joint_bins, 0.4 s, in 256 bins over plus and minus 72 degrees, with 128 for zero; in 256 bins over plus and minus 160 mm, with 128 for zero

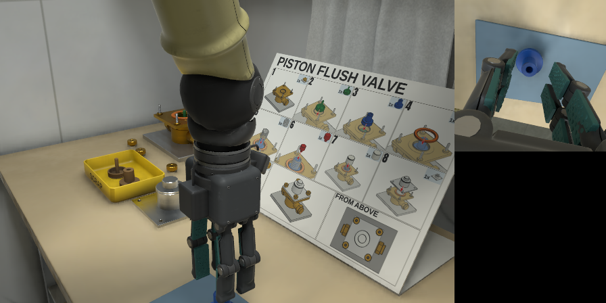R joints 146 28 -1 123 -52 -29 30, 588 -360 81, 0 0 -100, 2 -100 0, 43. Torso joints 597. Camera 332 -757 437, 51 77 -38, 83 -55 0

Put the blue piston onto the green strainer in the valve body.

122 127 128 128 124 133 132 73 128
